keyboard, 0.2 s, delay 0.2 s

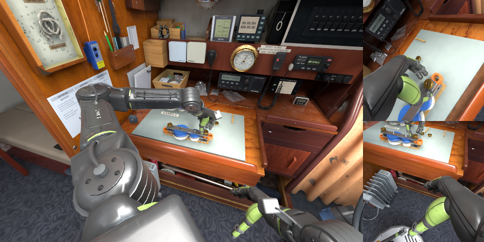R 155 462 165, -51 86 5, 29 12 95, 96, tips 15 -12 123, 21 106 124, 4 106 125, -13 107 122, -28 104 102. L 111 443 494, -1 100 0, -68 0 -73, 34, tips 15 -23 124, 24 -73 125, 6 -72 125, -10 -40 66, -21 -39 59. Base. Head 59 38. Camera 525, 0 62 78, 100 0 0

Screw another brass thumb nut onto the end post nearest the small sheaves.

L> f2 x9 thumb 0 -1 0 index 0 2 -1 middle 0 1 -1
